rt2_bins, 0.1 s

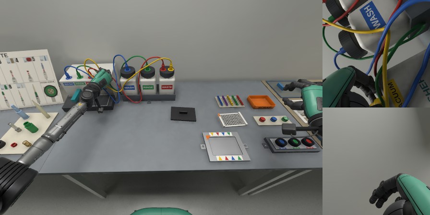R 464 -452 255, 81 -17 -57, 55 -12 82, 22, tips 15 28 124, 24 65 125, 7 65 125, -10 40 66, -21 39 60. L 727 324 171, 84 54 -8, -54 83 -12, 6, tips 12 -39 123, 24 -60 126, 5 -60 125, -10 -43 56, -22 -42 51. Base. Head 0 43. Camera 105 -3 568, 69 0 -73, 0 -100 0

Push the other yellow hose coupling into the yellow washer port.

0 128 128 128 128 128 128 196 128 128 128 128 128 128 128 128 128 128 128 128 128 128 128 128 126 132 128 128 128 255 125 150 142 131 114 134 128 116 134 128 128 129 128 128 130 128 128 128 128 128
